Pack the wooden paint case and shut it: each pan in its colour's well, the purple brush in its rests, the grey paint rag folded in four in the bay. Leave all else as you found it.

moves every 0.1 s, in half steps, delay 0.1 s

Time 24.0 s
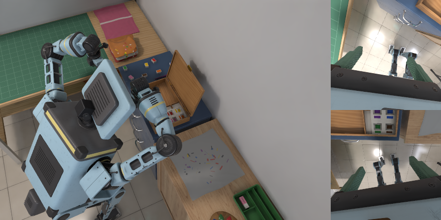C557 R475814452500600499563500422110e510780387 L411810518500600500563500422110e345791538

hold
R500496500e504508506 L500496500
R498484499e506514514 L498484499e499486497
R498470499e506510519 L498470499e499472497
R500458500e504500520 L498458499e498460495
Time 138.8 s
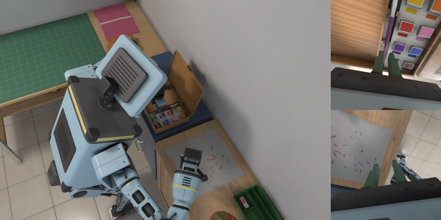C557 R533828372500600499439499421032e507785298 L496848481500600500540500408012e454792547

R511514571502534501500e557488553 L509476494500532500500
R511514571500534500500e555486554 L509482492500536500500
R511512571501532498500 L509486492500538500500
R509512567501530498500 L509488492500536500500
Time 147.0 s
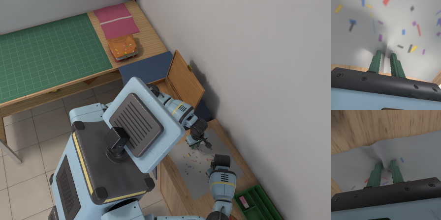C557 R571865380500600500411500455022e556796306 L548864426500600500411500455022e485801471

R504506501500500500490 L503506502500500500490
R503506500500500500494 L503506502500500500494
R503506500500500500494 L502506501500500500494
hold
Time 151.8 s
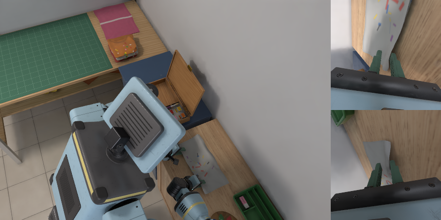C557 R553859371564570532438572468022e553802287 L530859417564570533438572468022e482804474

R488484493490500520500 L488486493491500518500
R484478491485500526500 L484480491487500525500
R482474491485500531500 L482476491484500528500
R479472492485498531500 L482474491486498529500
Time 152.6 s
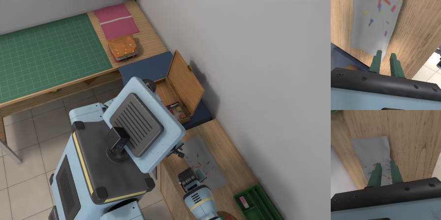C557 R549851371531592523423539450022e554791285 L524851414535591520423540451022e480798477

R523496527500466513500e500488497 L503496492488468503500e509500492
R523496527500466510500 L503498492489470502500e508504489
R521498525500466510500 L505498494489470502500e507510488
R521498525499464512500 L506498492490468500500
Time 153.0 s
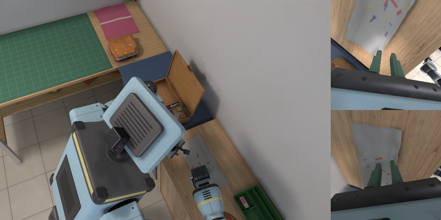C557 R554850377516595529435532431022e553789285 L524850412528594519436532431022e482800475

R521498525497466510500 L504498491488468499500
R522496524496466509500 L504500491488468499500
R521498523494466511500 L506498492490468497500
R518498523494466511500 L506498492490468497500
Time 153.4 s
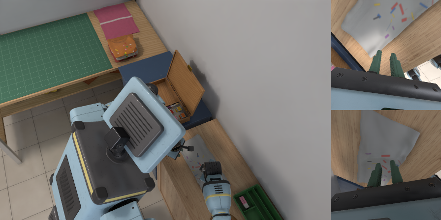C557 R559849382500596528453525415022e554789289 L526850410524596517456526414022e483802473

R518498523496464509500 L509498492488468496500
R518498523494464508500 L510498490488470496500
R514500525494466508500 L514500488489470494500
R511500526494466508500 L517500487489468494500e508506489
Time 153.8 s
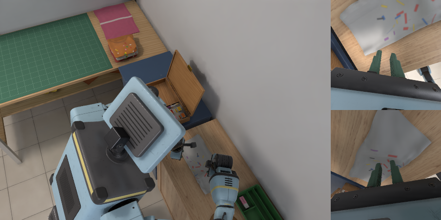C557 R563849387485596522476518405022e556790298 L527849408522596514478519404022e484805471

R508502526491466508500 L520500487490468493500
R501502528490466507500 L524500485490468493500
R497504530491466506500 L529504481490468493500
R497506530491466506500 L534504481492468491500
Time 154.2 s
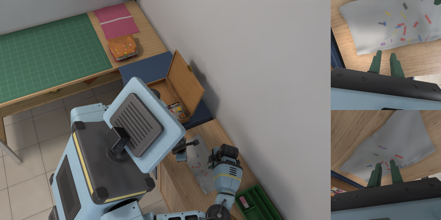C557 R564849394474596510501511401022e556791312 L532849404524596512504512401022e486807468

R497504530491466506500 L534504481493470490500
R497504530492466504500 L534504481494470491500
R497504528490466503500 L536504482494470491500
R498506526490466503500 L536504482493470490500
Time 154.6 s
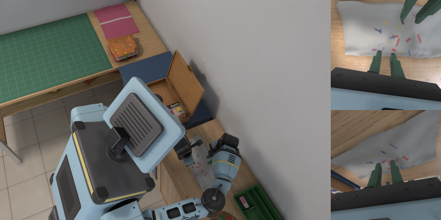C557 R563850400469595497527505404022e553792328 L540850400527595514529506404022e489810462

R499504524492472501500 L529504484494476491500
R499502519494480501500 L521502488498482493500
R500500510497488500500 L512500494499490494500
L505500496500496497500e501494498
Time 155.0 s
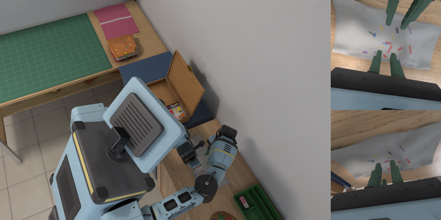C557 R563851405469594486545501410022e547792343 L546851397530594515545500411022e492812456

hold
L500500500
hold
hold
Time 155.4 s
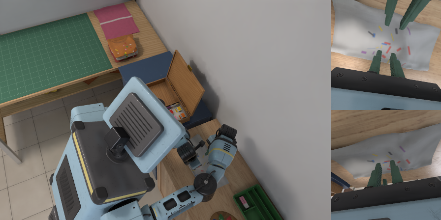C557 R563851405469594485545501411022e546792344 L546851397530594516545500411022e492811455

R500506500500500500516 L500506500500500500516
R502530501500502500500 L503530502500504500500
R503554502500504500500 L505552506
R502556501 L505554506500502500500
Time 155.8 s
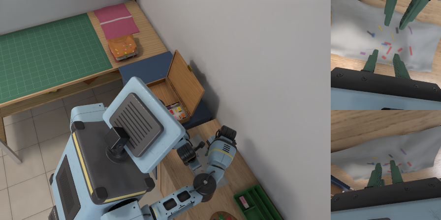C557 R563855405469594485544501410022e546794345 L547856397531594515544500410038e492812456

R500544500500502500500 L503544502
R498526499 L502526501
R497512500 L502512501
R497508500 L502508501
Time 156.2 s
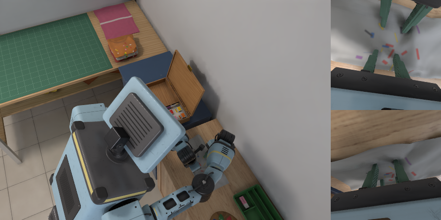C557 R563863405469594486543501410038e544799346 L547863398531594515544500410038e490817456

R498510499
hold
hold
R498508499 L502506501
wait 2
R500508500500500500490 L500506503500500500490
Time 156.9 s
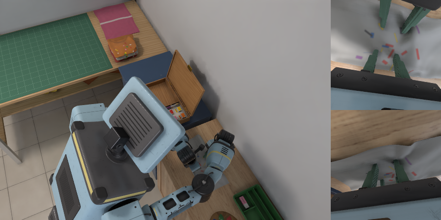C557 R563864405469594486543500410038e544799346 L547863398531594515544500410038e490817456

R499508502500500500490 L500506503500500500490
R498508503500500503490 L500506503500500503490
R498508503500500503490 L499506504500500503490
R498508503502500501490 L499506504500500500490
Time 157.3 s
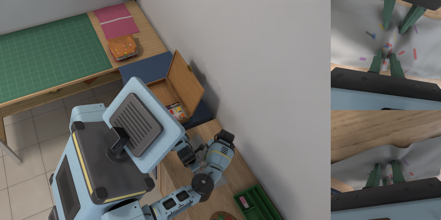C557 R563864405469594485543500410020e544799346 L547863398530594515544500410018e490817456

R498508503502500501491 L501506506500500500491
R498508503500500500491 L500506503500500500494
R499508502500500500495 L500506503500500500495
hold
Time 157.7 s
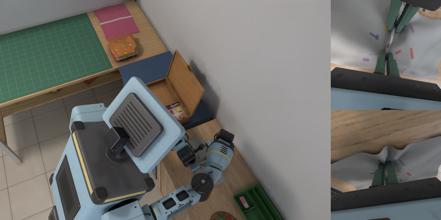C557 R562864406470594485543500410006e544799347 L547863398531594515544500410003e490817456

hold
hold
R500484503500502500500 L500484507500504503500
R501458506500506500500 L499458512500508503500
R502428511500510500500 L500428517500510500500
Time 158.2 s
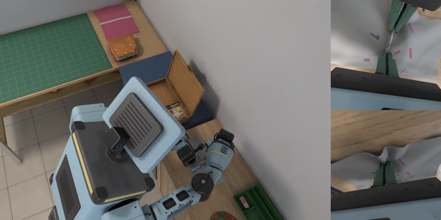C557 R562863406469594486543500410003e544799347 L547862399531594514542500409003e489816457

R498412513499512502500 L497414518500510500500
R499408514500512500500 L496408522500512500500e502448524
R499408514502514501500 L498410523500516500500e500446527
R499416514499522502500 L497418528500522500500
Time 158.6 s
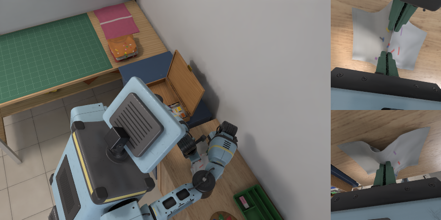C557 R563845409468594488535500406003e545790347 L547844403532594512535500406003e490807462

R500428517499528502500 L495430534500528500500
R500446517500532500500 L495446536500532500500
R499462514500532500500 L497462535502532501500
R500472513500532500500 L498472533502532501500
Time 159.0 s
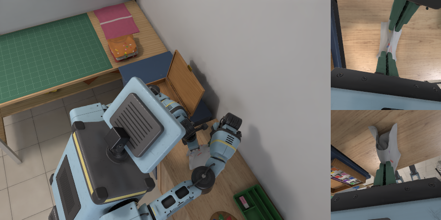C557 R563829413466594495515500401003e544782348 L546828410534594505515500401003e486799470

R499478514502534501500 L498478533499532502500
R496482515502534501500 L498482533499534502500
R498484513500532500500 L498484533502534501500
R498482513500532500500 L501484533500532500500
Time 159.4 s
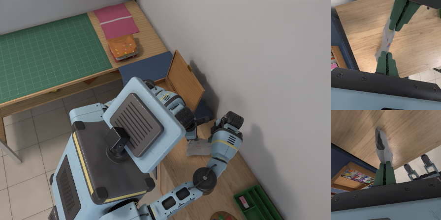C557 R562823416466594504490500401003e545780346 L545823418533594496489500401003e481797477

R498482513500534500500 L501484533500532500500
R498482513500534500500 L499484534500532500500
R495484514500532500500 L501482533500532500500
R495484514500532500500 L501484533502534501500
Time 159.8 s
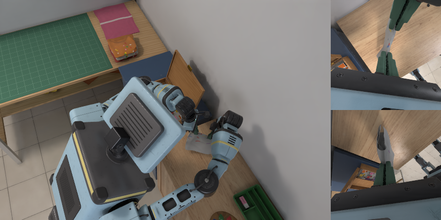C557 R561819419468594512465500407003e546778343 L546819425532594488465500406003e476796482

R495482514500534500500 L501484533502534501500
R495482514500534500500 L502484534502532501500
R495484514500532500500 L502482534502532501500e491484508
R495484514500532500500 L503482532500534500500
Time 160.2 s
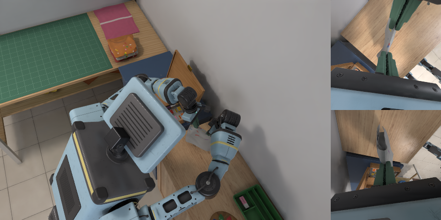C557 R560815422472594520442500419003e547776340 L546815432528594481442500419003e473795484

R495484514500534500500 L503484532500532500500
R494484515500534500500e500478490 L503484532502532501500e500496500
R492482514498532499500e498476493 L505484531502532501500e504488498
R492482514498532499500 L505484531502532501500
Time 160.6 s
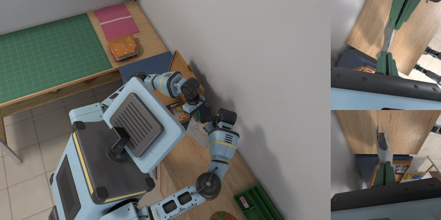C557 R558812426477594527423500436003e547772339 L547811439522594474423500436003e472793485

R494484515500532500500 L505484531502530501500
R493488512500526500500 L505488524502526501500
R497492508498518499500 L503492517502518501500
R499496502 L500496510502508501500
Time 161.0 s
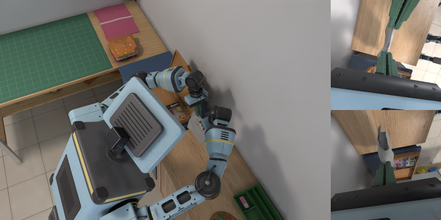C557 R556808430484594531411500455003e547769338 L549808444516594469410500455003e474790484

hold
hold
L500502503
hold
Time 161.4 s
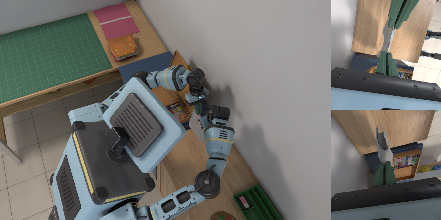C557 R555807430485594532409500459003e546768338 L549807445514594469409500459003e474790484

hold
B500502500
B500505500
R501502498498500499500 B499509500
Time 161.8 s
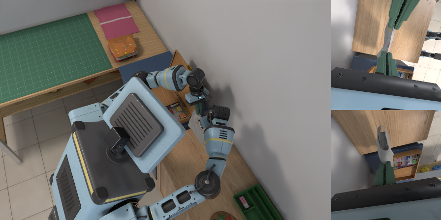C557 R555807430485594532409500459003e546768339 L549807445514594469409500459003e474790484

B499512500
B499515500
B499518500
B499522500
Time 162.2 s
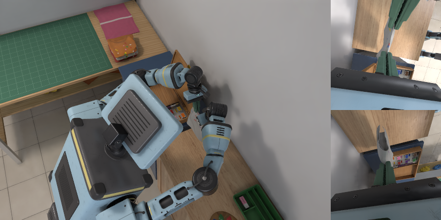C557 R553807435486594532409500459003e544768343 L546807450514594469409500459003e472790488

B498524501
B498527501
B498529500
B498531500
